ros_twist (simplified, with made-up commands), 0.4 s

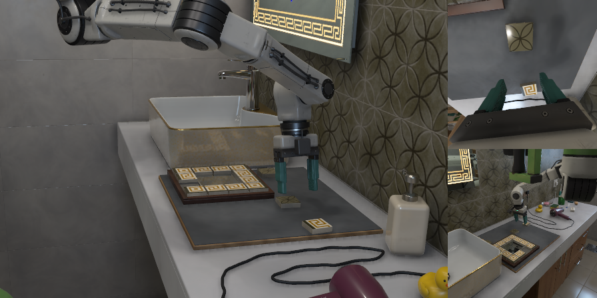R 812 -177 883, 4 -22 -97, 98 18 0, 70. Base. Camera 422 -1474 1349, 16 95 -27, 99 -15 3

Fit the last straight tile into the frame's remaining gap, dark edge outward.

twist: {linear: {x: 0.053, y: -0.183, z: -0.060}, angular: {x: -0.18, y: -0.02, z: 0.06}}
gripper: {position: 0.070}
cmd_vel: {linear: {x: 0.000, y: 0.000}, angular: {z: 0.000}}
